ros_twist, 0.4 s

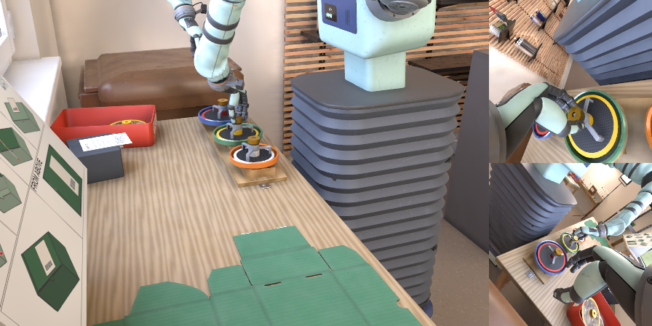R 381 -350 192, 0 0 -100, -13 99 0, 42, tips 13 12 104, 20 67 105, 5 66 105. L 341 -58 89, 0 -1 -100, 70 71 -1, 22, tips 13 -21 104, 21 -56 105, 5 -55 105. Base. Camera 671 1127 529, -25 -87 -42, -96 29 -2

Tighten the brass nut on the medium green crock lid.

right_twist: {linear: {x: 0.000, y: 0.000, z: 0.000}, angular: {x: 0.00, y: 0.00, z: 0.00}}
right_gripper: {position: 0.042}
right_thumb: {thumb_x: 0.000, thumb_y: 0.000, thumb_z: 0.000}
right_index: {index_x: 0.000, index_y: 0.000, index_z: 0.000}
right_middle: {middle_x: 0.000, middle_y: 0.000, middle_z: 0.000}
left_twist: {linear: {x: 0.000, y: 0.001, z: 0.000}, angular: {x: 0.00, y: 0.00, z: -1.86}}
left_gripper: {position: 0.007}
left_thumb: {thumb_x: 0.000, thumb_y: 0.000, thumb_z: 0.000}
left_index: {index_x: 0.000, index_y: 0.000, index_z: 0.000}
left_middle: {middle_x: 0.000, middle_y: 0.000, middle_z: 0.000}
cmd_vel: {linear: {x: 0.000, y: 0.000}, angular: {z: 0.000}}
